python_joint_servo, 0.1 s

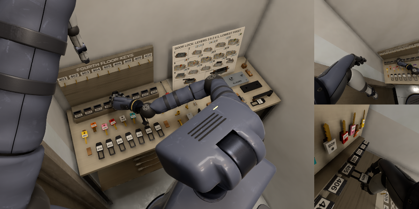R joints 53 42 -87 97 -31 -44 22, 650 -169 130, 88 -39 -27, 41 91 0, 15, tips 15 27 124, 15 69 125, 6 45 62, -10 43 56, -22 42 50. L joints 155 12 -92 59 112 -108 50, 412 48 762, 0 0 -100, -100 0 0, 96, tips 15 12 123, 21 -106 124, 4 -106 125, -13 -107 122, -28 -104 102. Torso joints 816. Base. Camera 53 176 1061, 37 -40 -84, -73 -69 1
right.servo_j([0.921, 0.736, -1.518, 1.697, -0.547, -0.767, 0.386])
right.gripper.move(0.015)
right.move_thumb(0.015, 0.027, 0.124)
right.move_index(0.015, 0.069, 0.125)
right.move_middle(0.006, 0.045, 0.062)
right.move_ring(-0.010, 0.043, 0.056)
right.move_little(-0.022, 0.042, 0.050)
left.servo_j([2.712, 0.213, -1.599, 1.029, 1.957, -1.880, 0.870])
left.gripper.move(0.096)
left.move_thumb(0.015, 0.012, 0.123)
left.move_index(0.021, -0.106, 0.124)
left.move_middle(0.004, -0.106, 0.125)
left.move_ring(-0.013, -0.107, 0.122)
left.move_little(-0.028, -0.104, 0.102)
torso.move(0.816)
base.move(0.000, 0.000, 0.000)

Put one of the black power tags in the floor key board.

right.servo_j([0.881, 0.714, -1.507, 1.645, -0.605, -0.745, 0.429])
right.gripper.move(0.000)
right.move_thumb(0.016, 0.041, 0.121)
right.move_index(0.017, 0.056, 0.122)
right.move_ring(-0.011, 0.043, 0.056)
